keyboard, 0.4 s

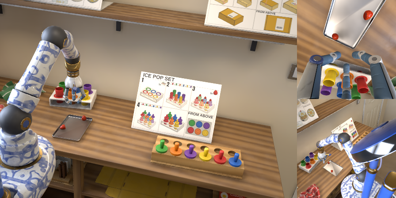R -324 853 1478, 0 100 2, -97 0 24, 33, tips 0 -25 146, 21 12 146, -21 12 146. Base. Camera 957, 4 48 88, 100 -8 0

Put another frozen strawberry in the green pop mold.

> a22 f23 s88 q9 x1
